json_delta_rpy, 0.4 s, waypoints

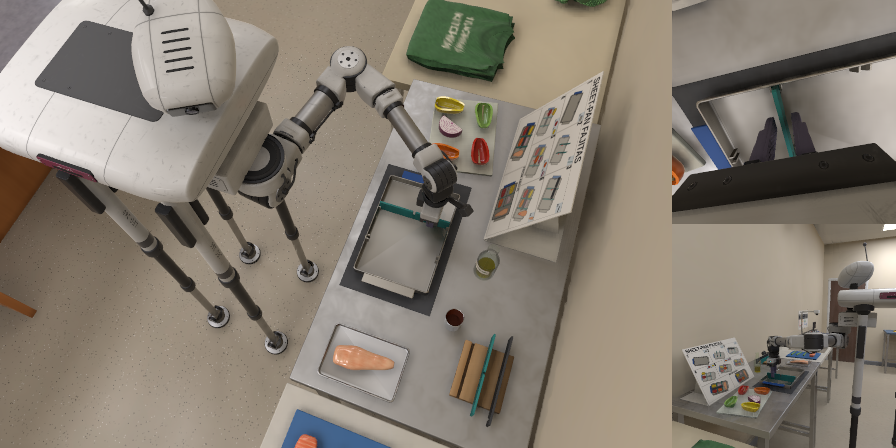R 624 154 37, 0 -1 -100, 1 -100 1, 22. Base. Camera 722 -508 1361, -23 38 -90, 93 37 -8

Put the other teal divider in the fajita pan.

{"arm": {"position": {"x": 21.8, "y": -26.7, "z": 59.4}, "rotation": {"roll": 0.0, "pitch": -0.1, "yaw": 7.1}, "grip": 0.23}, "base": {"forward": 0.1, "left": -0.1, "turn_left": 0.0}}
